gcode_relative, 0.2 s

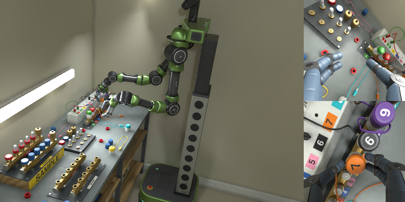R 663 -12 98, 8 -18 -98, -84 -54 3, 41, tips 0 -29 144, 12 29 146, -12 29 146. L 499 353 203, 57 0 -82, 53 -76 37, 50, tips 0 34 146, 12 -33 146, -12 -33 147. Base. Camera -161 2007 1119, 18 -89 -41, -96 -24 10

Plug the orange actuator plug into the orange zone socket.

T1 G91 G1 X0.2 Y-0.3 Z0.3 A0.0 B0.0 C0.0 S45.8
T1 M100 (middle) 0.0 1.8 1.1
